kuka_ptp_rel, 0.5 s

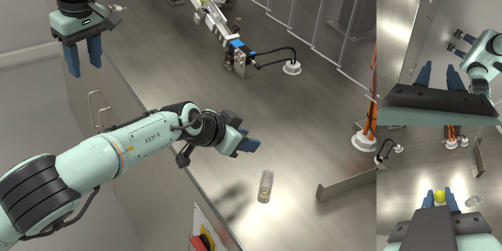R joints 7 21 27 88 -67 26 43, 564 -140 96, 78 10 -62, 13 -99 0, 29. L joints -46 13 -5 64 -21 107 140, 291 61 245, 0 0 -100, -96 -27 0, 39. Torso joints 236. Camera 83 -758 825, 36 65 -67, 89 -46 2

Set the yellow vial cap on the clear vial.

R: PTP_REL {A1 14.14, A2 -1.80, A3 8.26, A4 -1.77, A5 13.88, A6 -0.90, A7 -18.02}
R: GRIP(0.3)
L: PTP_REL {A1 0.03, A2 -0.04, A3 -0.01, A4 0.08, A5 0.02, A6 -0.06, A7 -0.02}
